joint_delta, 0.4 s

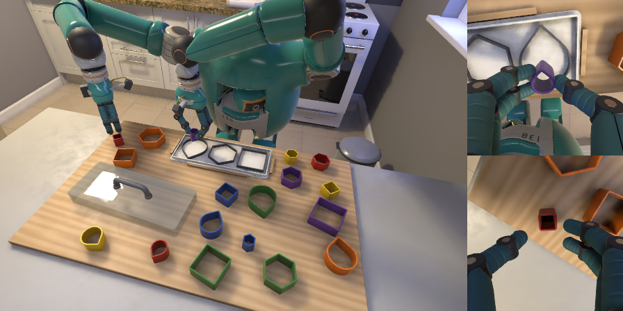R joints 116 109 -78 130 109 -89 7, 369 -344 949, 0 0 -100, 77 64 0, 40, tips 0 -29 145, 12 28 147, -12 28 147. L joints 153 27 -99 105 -55 65 -3, 332 -103 945, 0 0 -100, -17 -99 0, 18, tips 0 18 145, 12 -18 146, -12 -17 146. Torso joints 387. Base. Camera 906 135 1424, -72 -14 -68, -23 97 4

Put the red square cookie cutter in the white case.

R470487486512465536510492t500506499i500495499m500495499 L492487484510477472531485t500494498i500507498m500505498 B500500500
